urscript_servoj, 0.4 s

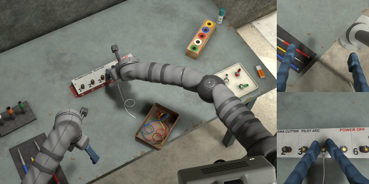R joints 82 4 -106 46 83 -52 61, 804 -21 61, 58 10 -81, 17 -99 0, 15. L joints 66 52 -56 115 134 -137 53, 471 255 189, 2 -3 -100, -84 -55 0, 124. Camera -113 305 1624, 43 -21 -88, -45 -89 0
servoj([1.4385, 0.0676, -1.8555, 0.8008, 1.4572, -0.9067, 1.0573]) # right
rq_move(224) # right
servoj([1.1529, 0.9046, -0.9763, 2.0142, 2.3431, -2.3901, 0.9202]) # left
rq_move(0) # left

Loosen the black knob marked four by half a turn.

servoj([1.3358, 0.0987, -1.5393, 0.5787, 1.9047, -0.9141, -0.1442]) # right
rq_move(255) # right
servoj([1.1540, 0.9040, -0.9777, 2.0136, 2.3438, -2.3910, 0.9209]) # left
